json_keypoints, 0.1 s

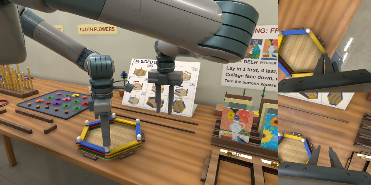R 561 -199 122, 0 0 -100, 49 -87 0, 36. L 300 -180 75, 0 0 -100, -52 -85 0, 6. Base. Camera 50 -682 440, 59 74 -32, 78 -62 -1
{"right": {"points": [560.4, -199.2, 241.7, 546.9, -174.5, 121.7, 574.3, -223.8, 121.7]}, "left": {"points": [300.1, -180.3, 194.8, 293.4, -191.2, 74.9, 306.7, -169.4, 74.8]}, "base": [0.0, 0.0, 0.000]}

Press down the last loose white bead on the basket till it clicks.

{"right": {"points": [560.4, -199.3, 241.6, 546.8, -174.6, 121.6, 574.2, -223.9, 121.6]}, "left": {"points": [299.0, -180.1, 189.0, 291.8, -191.8, 69.0, 306.3, -168.1, 69.0]}, "base": [0.1, 0.0, 0.000]}
